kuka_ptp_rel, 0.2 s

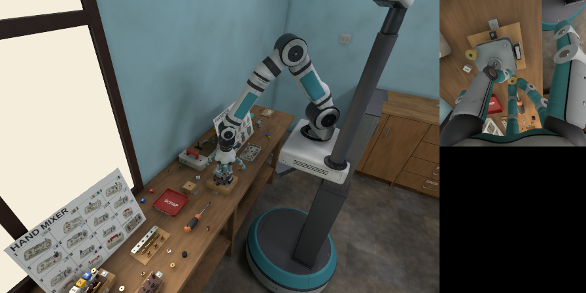R joints -40 30 121 0 29 -74, 399 286 136, 0 0 -100, -41 91 0, 15, tips 0 -15 146, 97 -32 141, 8 12 146, -10 13 146, -98 -32 140. Torso joints 742. Base. Camera -21 1062 958, 40 -69 -60, -86 -51 2

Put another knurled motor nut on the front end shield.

PTP_REL {A1 0.03, A2 0.66, A3 -0.16, A4 0.00, A5 -0.50, A6 -0.03}
GRIP(0.1)
